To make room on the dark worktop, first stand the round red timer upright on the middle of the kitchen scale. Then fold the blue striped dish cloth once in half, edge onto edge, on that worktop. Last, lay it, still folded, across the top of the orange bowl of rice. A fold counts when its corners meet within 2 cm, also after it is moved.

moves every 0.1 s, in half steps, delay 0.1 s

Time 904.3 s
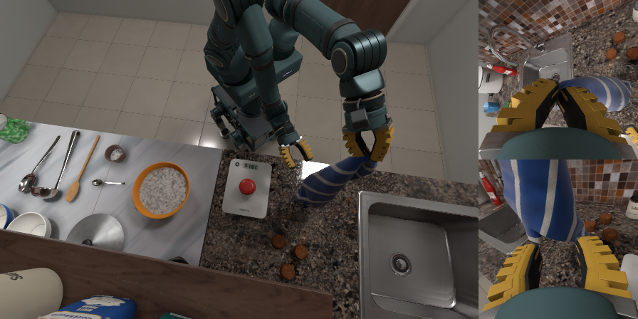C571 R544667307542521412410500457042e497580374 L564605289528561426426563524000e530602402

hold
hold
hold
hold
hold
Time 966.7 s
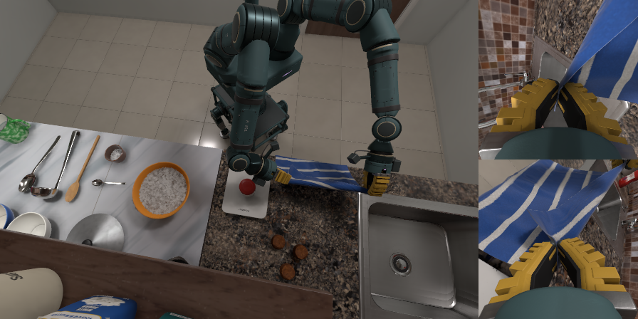C571 R533681295581556481538427443000e507593361 L599669279493554416503584554000e588615399

R490490449498504498500 L490488449488488503500
R490490449498504498500 L490488449490488503500
R493492458 L491490459492492501500
R496496478500502498500 L494494478494496500500
R500498496 L502498496
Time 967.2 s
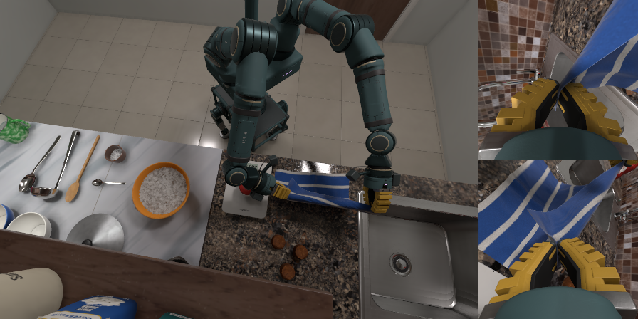C571 R531680284581555479535426442000e506597357 L597667268499547412497588547000e581623392

hold
hold
hold
hold
hold
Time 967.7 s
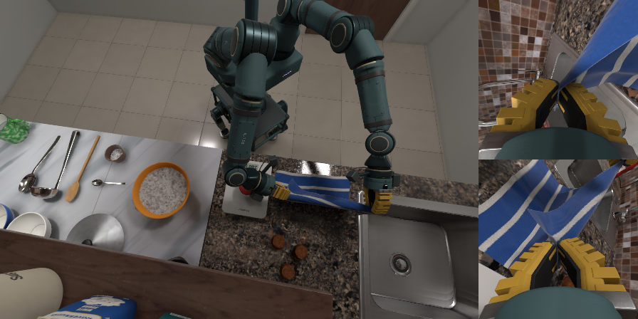C571 R531679284581555479535426442000e506597357 L597667269499547412497588547000e581623392

hold
hold
hold
hold
hold
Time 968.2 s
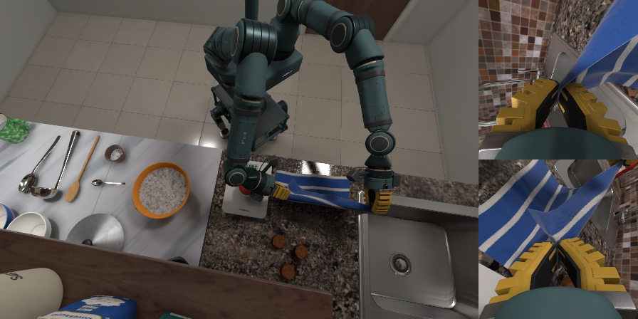C571 R531679284581554479535426442000e506597357 L597666269499547412497588547000e581623392

hold
hold
hold
hold
hold
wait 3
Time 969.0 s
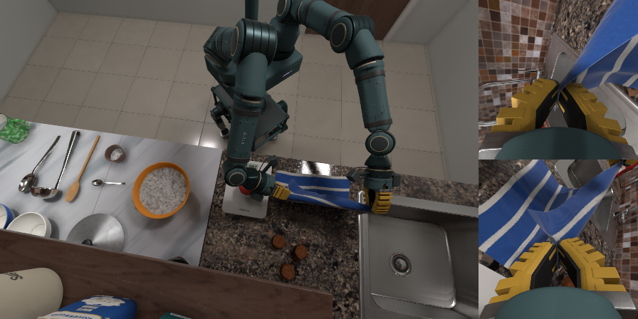C571 R531679284581555479535426442000e506597357 L597666269499547412497588547000e581623392

hold
hold
hold
hold
hold
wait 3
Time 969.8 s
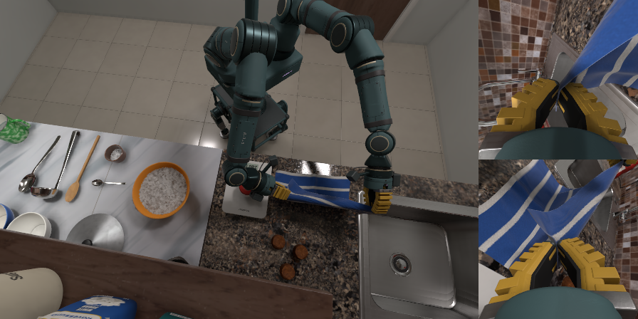C571 R531679284581555479535426442000e506597357 L597666269499547412497588547000e581623392

hold
hold
hold
hold
hold
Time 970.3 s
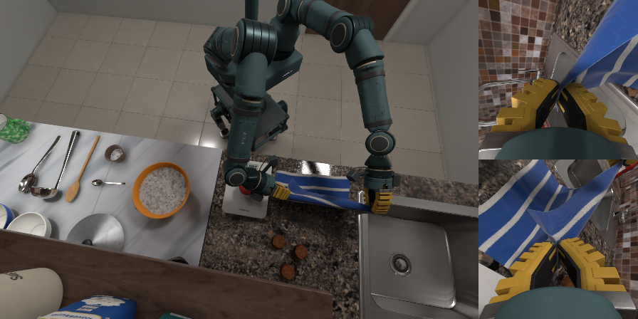C571 R531679284581555479535426442000e506597357 L597666269499547412497588547000e581623392

hold
hold
hold
hold
hold
hold
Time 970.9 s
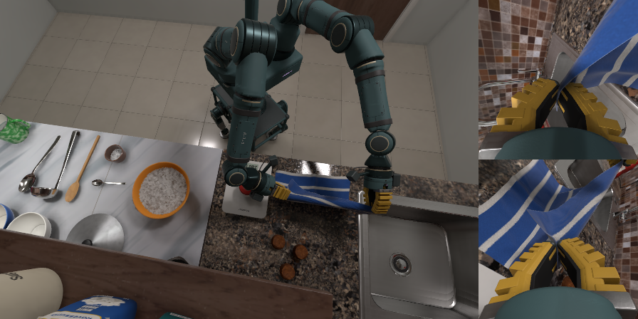C571 R531679284581555479535426442000e506597357 L597666269499547412497588547000e581623392

hold
hold
hold
hold
hold
hold
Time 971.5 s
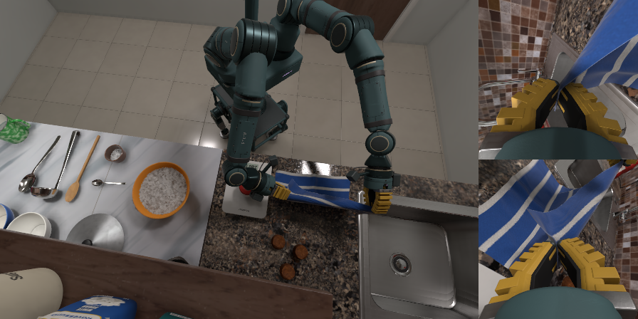C571 R531679284581555479535426442000e506597357 L597666269499547412497588547000e581623392

hold
hold
hold
hold
hold
hold
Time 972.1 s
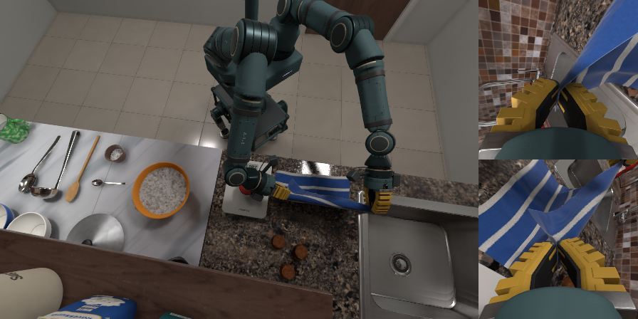C571 R531679284581555479535426442000e506597357 L597666269499547412497588547000e581623392

hold
hold
hold
hold
hold
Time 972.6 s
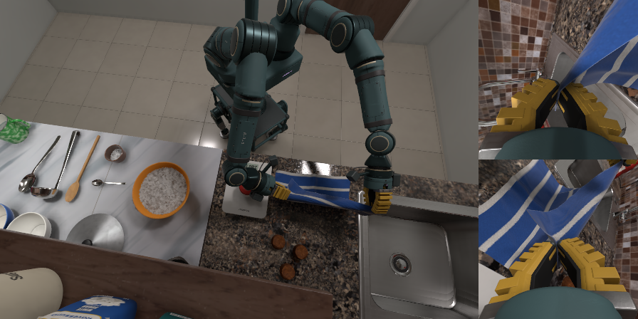C571 R531679284581555479535426442000e506597357 L597666269499547412497588547000e581623392

hold
hold
hold
hold
hold
R496508498497492512500 L496508502504502498500
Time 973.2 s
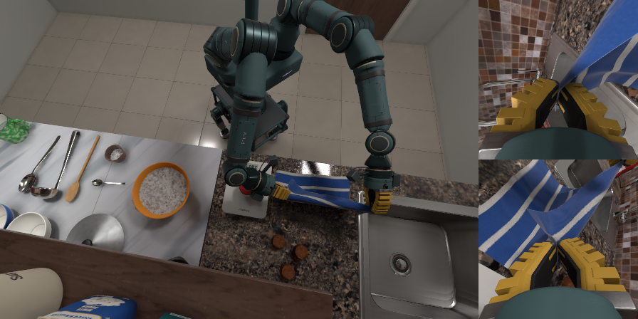C571 R531679284581555479535426442000e506597357 L597666269499547412497588547000e581623392

R492514497492484525500 L492514503506506498500
R490516495490480531500e528512502 L490518505508508497500
R490516497490480531500 L491518509508508497500
R490516499490480531500 L491520513510508497500
R490516501490480531500 L491520517512510497500
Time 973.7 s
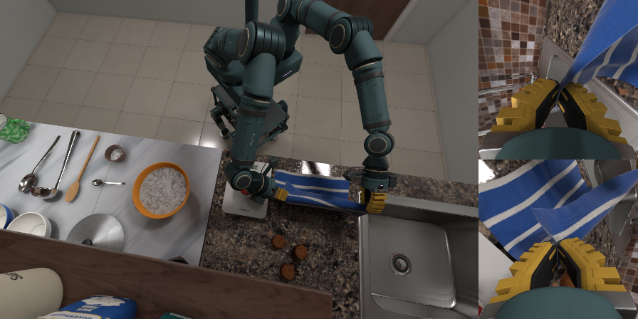C571 R529683284570570486558433455000e511599357 L595670270496552415502586552000e581623392

R492516507492484527500 L494522527512512497500
R497516512494486525500 L497522536514512495500
R497514516493488521500 L501522544516512495500
R499510518495490516500 L501522544516514495500
R499510518497492512500 L503522544514514497500
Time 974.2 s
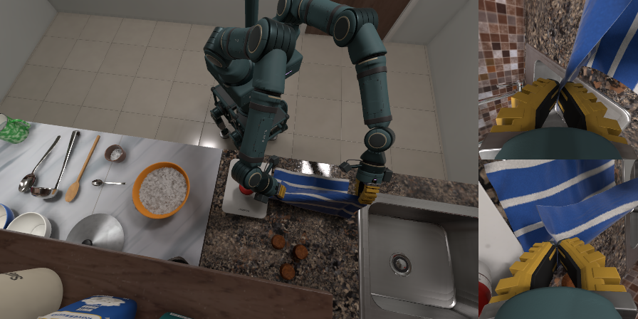C571 R527687286555583489577445468000e517600360 L594676278489562422510579561000e583619394

R501510518497492512500 L505524544514512497500
R499510516497492510500 L505526542514512497500
R501508516497494508500 L503530540514512495500
R501508516498496506500 L505532538512510495500
R503508516498498506500 L505534536510510497500
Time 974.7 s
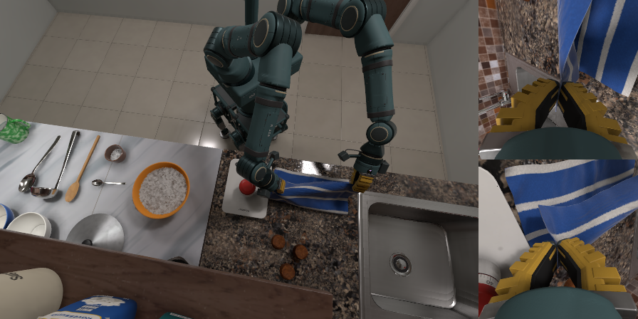C571 R528689290547587489584452475000e520599363 L595683290483571432521570568000e586614398

R501508516498498504500 L505534536510510497500
R501506514498498504500 L505534536510508497500
R501506516 L505534536512508497500
R503506514500498502500 L504534534512508497500
R501506508500498502500 L504522522
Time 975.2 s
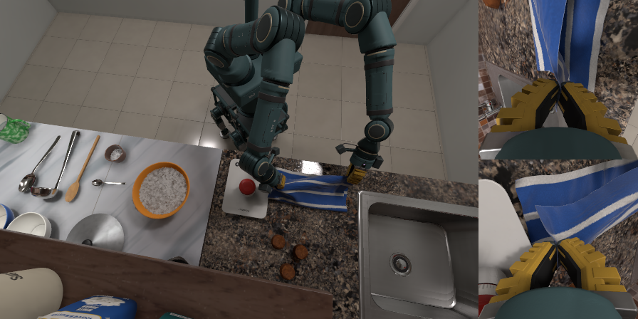C571 R528691295545589489586454477000e522598366 L596692299480578440528563572000e590613401

L501508508502502500500
L500500500500502500500
R500498500
hold
hold
hold
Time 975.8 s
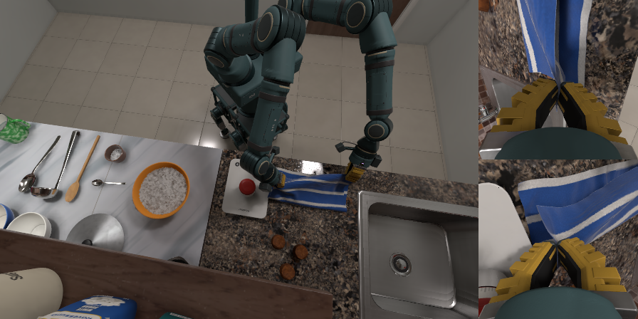C571 R528691295544589490586455477000e523597366 L596694301479579442530562573000e591614401

hold
hold
hold
hold
hold
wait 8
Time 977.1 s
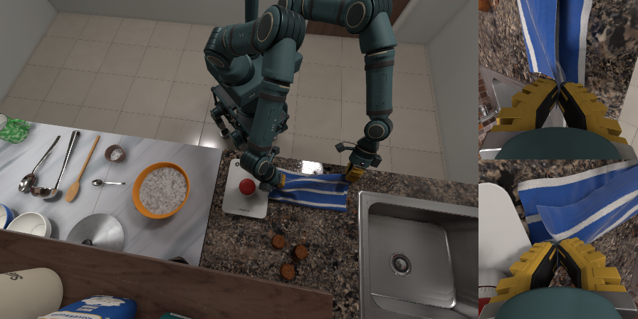C571 R528691295544589490586455477000e523597366 L596694301479579442530562573000e591614401

hold
hold
hold
hold
hold
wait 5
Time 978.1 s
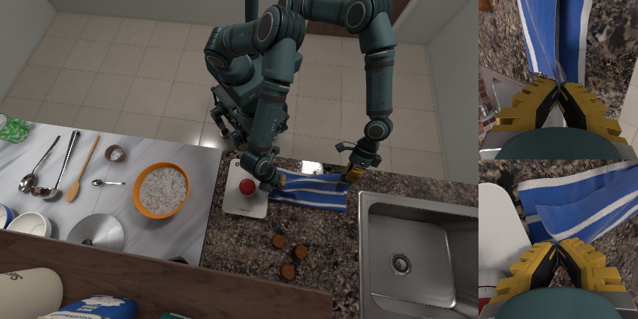C571 R528691295544589490586455477000e523597366 L596694301479579442530562573000e591614401

hold
hold
hold
R500494494500502498500 L497476488494494502500
R499488488500504496500 L494454476488488503500
R497484484502504496500 L494440468486486503500
